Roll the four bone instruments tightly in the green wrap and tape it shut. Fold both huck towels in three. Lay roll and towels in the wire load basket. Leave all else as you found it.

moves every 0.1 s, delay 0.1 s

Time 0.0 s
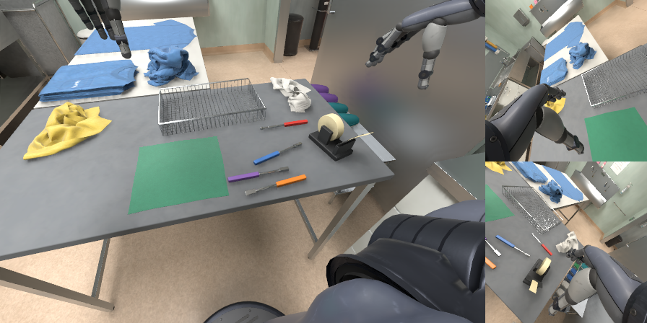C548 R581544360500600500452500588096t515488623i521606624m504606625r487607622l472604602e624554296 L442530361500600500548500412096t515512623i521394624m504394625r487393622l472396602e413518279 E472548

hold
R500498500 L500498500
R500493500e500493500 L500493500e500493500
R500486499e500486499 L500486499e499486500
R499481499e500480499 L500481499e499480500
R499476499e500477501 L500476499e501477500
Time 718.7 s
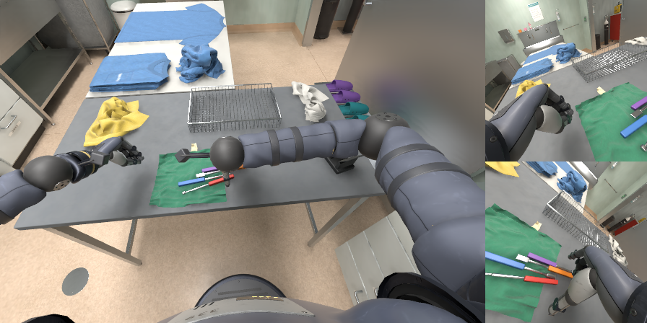C554 R488628343501600500498500600065t515492624i515601625m506544575r490540567l479538561e569573323 L421622345535591523510520403000t514457623i522448626m504450625r487449622l473447609e365571242 E494554

R490501498500498500500t500512494i500487493
R487502498500497500500t500510488i500487486
R486502498500497500500t501511484i501488483
R487502498500497500500t501511488i501490489
R487502498500497500500t501513493i501490495e489498502
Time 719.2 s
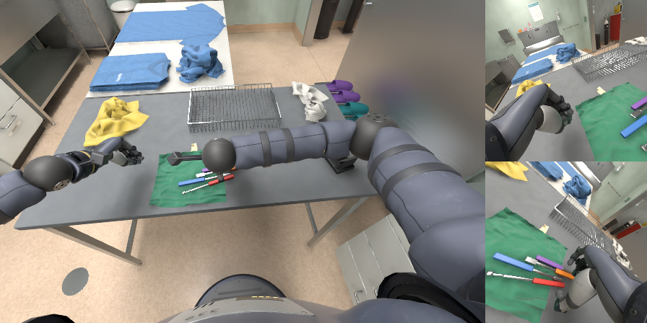C554 R482629342501600500493501600032t516514611i516578610m506544575r490540567l479539560e564574324 L421622345535591523510520403000t514457623i522448626m504450625r487449622l473447609e365571242 E494554

R487502498500497500500i501490499
R486501498500497500500t501504499i501495500
R486502497500497500500i500497500
R487502498500497501500t500499500i500499500
R488502498500497501500t500501500
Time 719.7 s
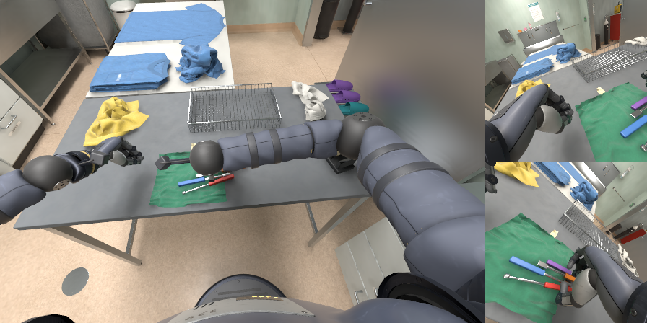C554 R475630341501600499487501599018t517524606i517568608m506544574r490540567l479539560e558574324 L421622345535591523510520403000t514457623i522448626m504450625r487449622l473447609e365571242 E494554

R487502498500497500500t499500500i500498500r500500499
R487502498501497500500i500499500
R487502498501497500500t500502499i500498499
R487503498500497500500t500501500i500501500
R488504498500497501500t500502500i500499500
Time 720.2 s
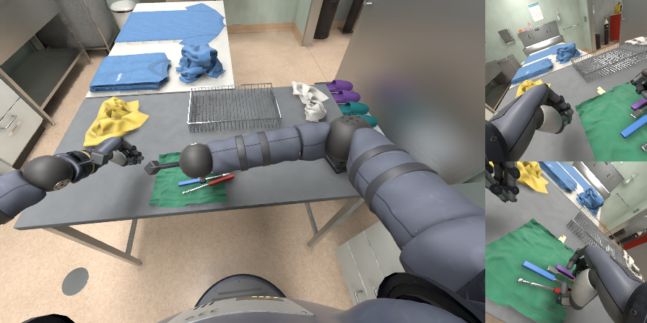C554 R468632340501600500482500598015t517525606i517567607m506544574r490540566l479539560e552575324 L421622345535591523510520403000t514457623i522448626m504450625r487449622l473447609e365571242 E494554

R489505498500498501500i500501501e491500499
R489506498500498500500
R488506498500498500500t501501500
R490508498
R490508498500499500500
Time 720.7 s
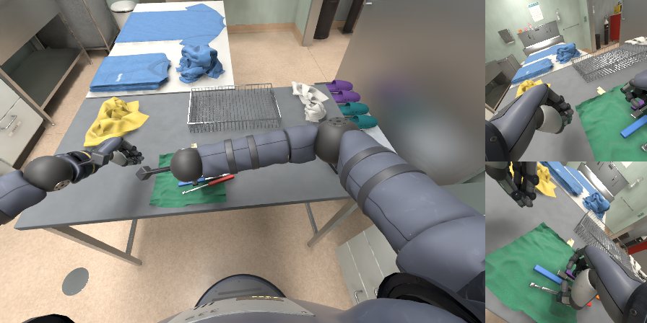C554 R461635339501600500478500597014t517526606i517568608m506544574r490540566l479539560e547577323 L421622345535591523510520403000t514457623i522448626m504450625r487449622l473447609e365571242 E494554

R491508498
R493507499500499500500
R495505499
R496504499500499500500
hold
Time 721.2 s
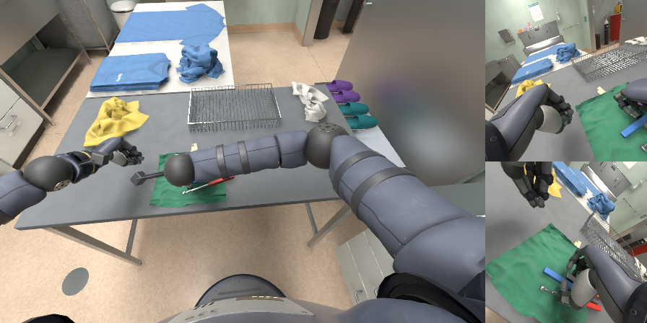C554 R457639338501600500476500597014t517527606i517568608m506544574r490540566l479539560e543579321 L421622345535591523510520403000t514457623i522448626m504450625r487449622l473447609e365571242 E494554

Li500502500
hold
hold
R500504501500500501500
R500508501
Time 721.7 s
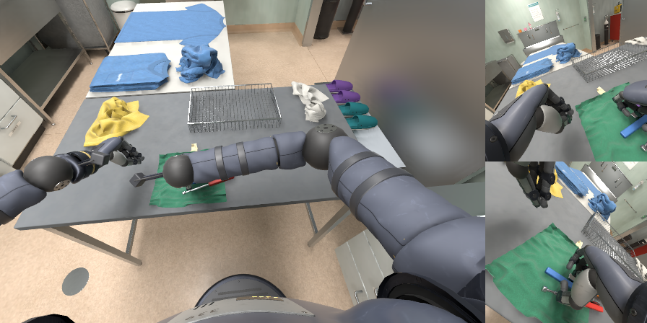C554 R457639338501600500476500597014t517527606i517568608m506544574r490540566l479539560e543579321 L421622345535591523510520403000t514457623i522448626m504450625r487449622l473447609e365571242 E494554

R501511501
R501511501
R500511501
R499510500e498502499
R500507500 Li499503499
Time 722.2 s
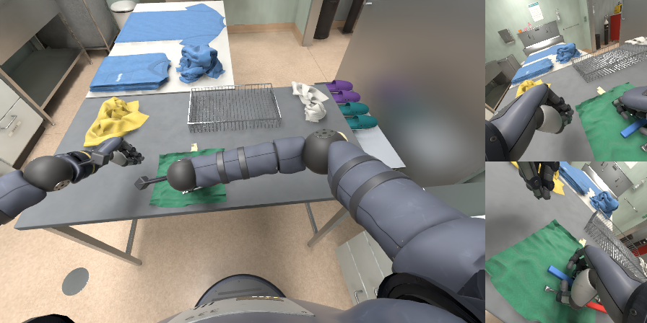C554 R457645339500600500476500597014t517527606i517568608m506544574r490540566l479539560e543582320 L421622345535591523510520403000t514457623i522449626m504450625r487449622l473447609e365571242 E494554

hold
Lt501498500
hold
Rt500499501
Rt499499501
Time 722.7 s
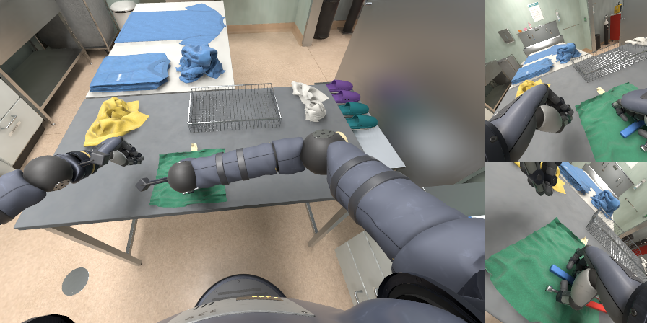C554 R457646339500600500476500597014t518527606i517568608m506544574r490540566l479539560e543582320 L421622345535591523510520403000t514457623i522449626m504451625r487449622l473447609e365571242 E494554

hold
Li500502499
hold
R501501500501500500500
R501500500
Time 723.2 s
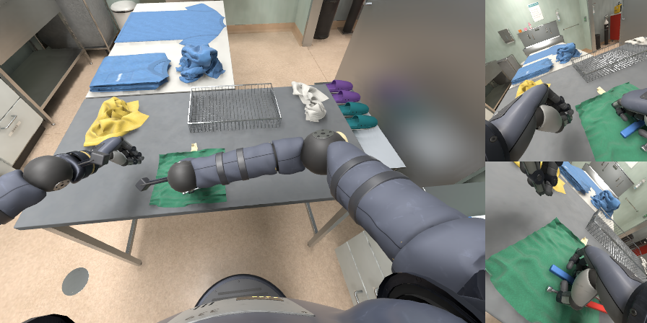C554 R457646339500600500476500597015t517526607i517568608m506544574r490540566l479539560e543582320 L421622345535591523510520403000t514457623i522448626m504451625r487449622l473447609e365571242 E494554

hold
hold
hold
Rt500505500i500495500
hold
Ri501494500
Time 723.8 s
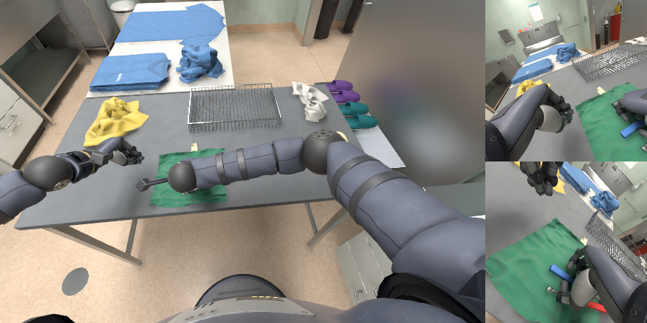C554 R457646339500600500476500597012t517528607i517565608m506544574r490540566l479539560e543582320 L421622345535591523510520403000t515457623i522448626m504451625r487449622l473447609e365571242 E494554

Ri501494500
Ri501494500
Rt500502500i500494500
Rt500503500i500494500
Rt500500499i500498499
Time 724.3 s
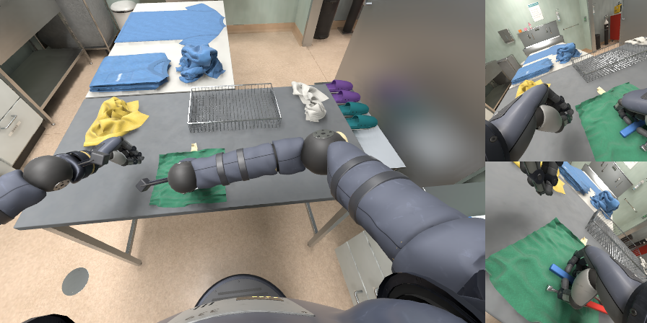C554 R457646339500600500476500597004t517531607i518558609m506544574r490540566l479539560e543582320 L421622345535591523510520403000t515457623i522448626m504451625r487449622l473447609e365571242 E494554

Rt501503498i501497497m500500498r500501499l500500499
R500501500t501505497i501495496m500500497r500500497l501500497
Rt501506497m500500497
Rt500504498m500500497r500500497l501501497
Ri501494496m500500497r500500497l501501497
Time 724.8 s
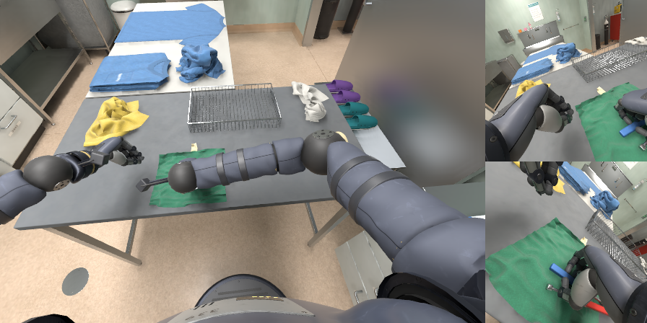C554 R457646339500600500476500597003t518533606i518558608m506544571r490540563l479539557e543582320 L421622345535591523510520403000t515457623i522448626m504451625r487449622l473447609e365571242 E494554

Rm500500497r500500497 Lt500499499
Rm500500497r500500497l500500498
R500499500
R499497500m500500497r500501497l500500498
R497496500499501500500
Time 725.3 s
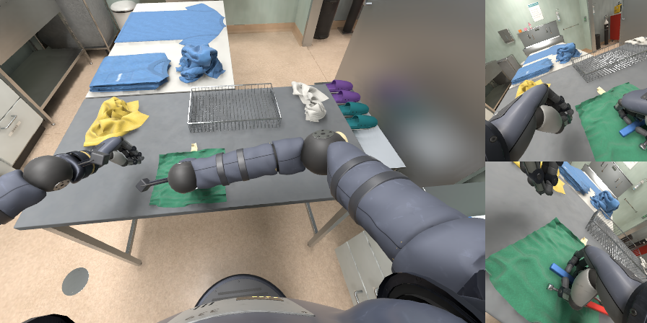C554 R457646339500600500476500597003t518533606i518558608m507544567r491540559l479540554e543581320 L421622345535591523510520403000t514457622i522448626m504451625r487449622l473447609e365571242 E494554

R494497499499502500500m500500497l500501498e494504497 Lt500498500
R492499500500503500500e492508494
R492500500500503500500m500501498r499501499e491510493
R492499500500503500500e490508494
R492499500500503500500r499501499l500501499e490508494
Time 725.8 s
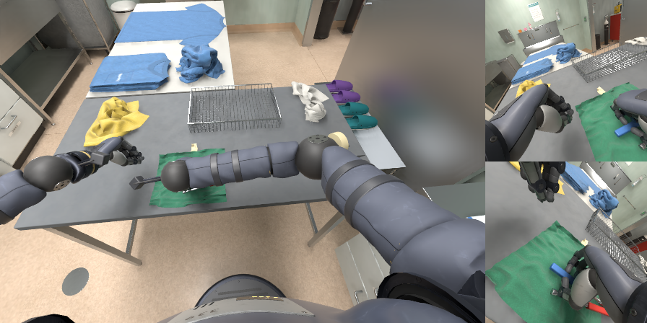C554 R453645339500600499480501598003t518533606i518558608m507544563r490541557l479541551e538585317 L421622345535591523510520403000t514457623i522448626m504450625r487449622l473447609e365571242 E494554

R491500500501503500500e489508493
R491500500501503500500e489508492
R492500500500503500500r500502499e489506493
R492500500500503500500e489502495
R492500500500503500500
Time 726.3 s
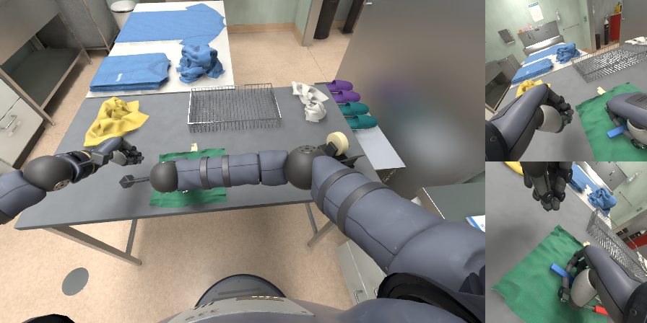C554 R449645339500600500486500599003t518533606i518558608m507545563r490543556l478542551e533588314 L421622345535591523510520403000t514457623i522448626m504450625r487449622l473447609e365571242 E494554

R492500500500503500500
R495500500500503500500
R498501500
R500502500
hold
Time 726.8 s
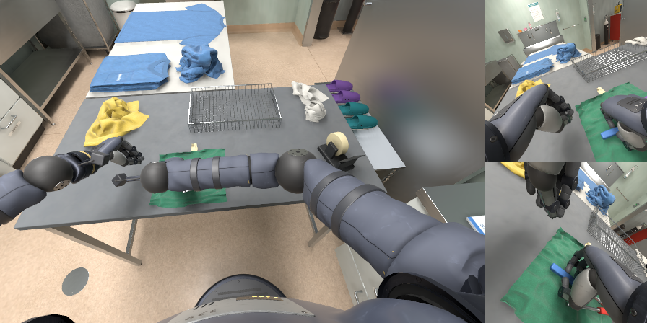C554 R446645339500600500490500599003t518533606i518558608m507545563r490543555l478542550e529588313 L421622345535591523510520403000t514457623i522448626m504450625r487449622l473447609e365571242 E494554

hold
R500500500
hold
Rt500502499i501496498
Rt499500500i500499500
Rt500498500i500502500
Rt500497500i499503500
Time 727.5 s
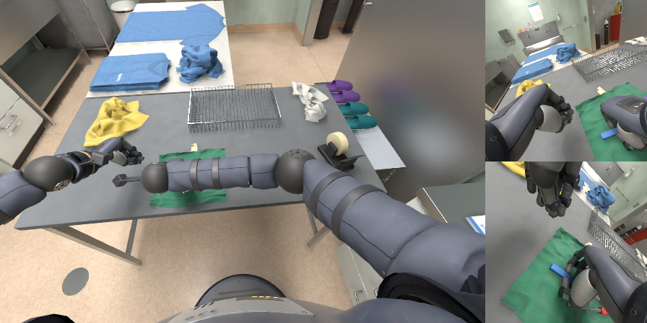C554 R446646339500600500490500599005t517532607i518559609m507545563r490543555l478542550e529589312 L421622345535591523510520403000t514457623i522448626m504450625r487449622l473447609e365571242 E494554

Rt500496500i499504500
Rt500496500i499506499m500499503r500499502l500499501
Rt500498500m500500506r500496504l501498505
Rm500500506r500499505l500499504
Ri500501500m500500506r500499503l501498504
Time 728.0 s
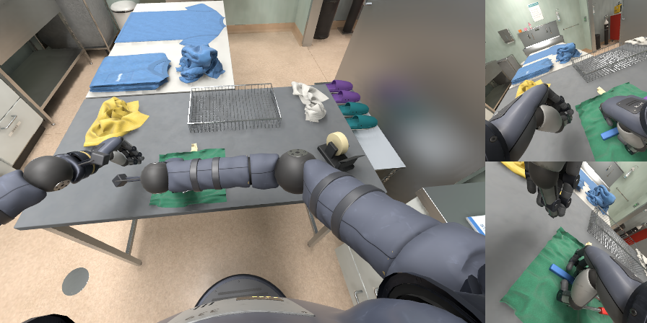C554 R446646339500600500490500599012t517528607i517566607m507544568r490541559l478540554e529589312 L421622345535591523510520403000t514457623i522448626m504450625r487449622l473447609e365571242 E494554

R501496500m500499505r500501504l500499504
R501490500501499500500m500499504r500500504l501499504
R501486500l500501503
R500486500r500500502l501500502
R500489500m500500501r500500502
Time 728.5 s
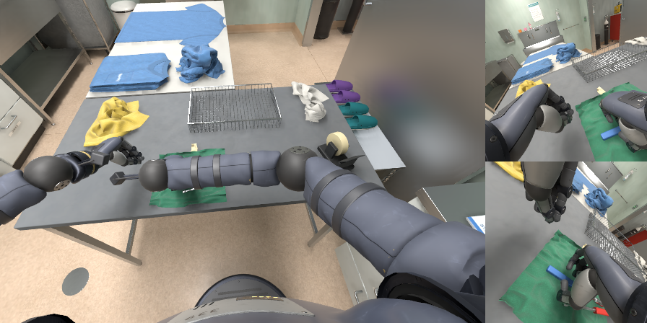C554 R446641339500600501489499599012t517528607i518566608m507543573r490541564l478539559e530587314 L421622345535591523510520403000t514457623i522448626m504450625r487449622l473447609e365571242 E494554

hold
Rr500499501
hold
hold
R508496503499500500500t500505500i500495500
R518492506
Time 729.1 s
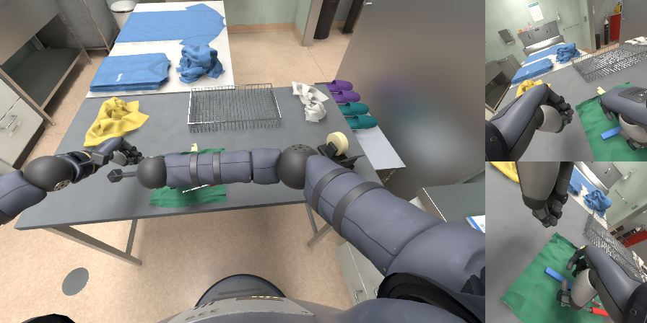C554 R447639340500600500489500599010t517529607i517565608m507543574r490540566l479539560e531586315 L421622345535591523510520403000t514457623i522448626m504450625r487449622l473447609e365571242 E494554

R529491509500499500500e530495512
R536493511500498500500t500502500i500495500e538495512
R540496512499497500500i501495500e542497509
R540499511499497500500t500502500i501495500e542497506
R540500511500498500500t500503500i501495500e542497504
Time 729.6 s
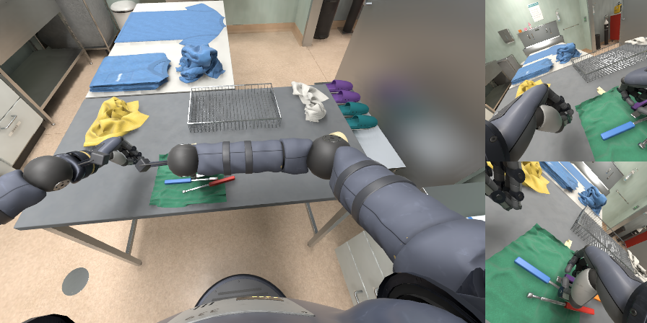C554 R466636345500600500485500599001t517534607i519557608m507543574r490540566l479539560e551584320 L421622345535591523510520403000t514457623i522448626m504450625r487449622l473447609e365571242 E494554

R540500511500498500500t500503500i500495500e542497502
R540500511500497500500t500503500i500495500e541495500
R540500511t500503500
R541500511500498500500t500503500
R541500511500497500500t500504500
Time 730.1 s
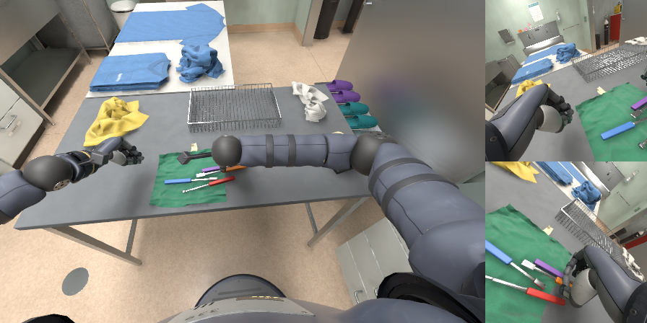C554 R487636351500600500481500598000t517538607i519552608m507543574r490540566l479539560e573582319 L421622345535591523510520403000t514457623i522448626m504450625r487449622l473447609e365571242 E494554

R540501511500497500500t500505500
R539502510500498500500t500501499i500498499e536490491
R536505509499498500500t501502498i501497498m500500498r500500498l500501498
R531508508m500500497r500500497l500500498
R524508506500499500500m500500497r500500497l500500497
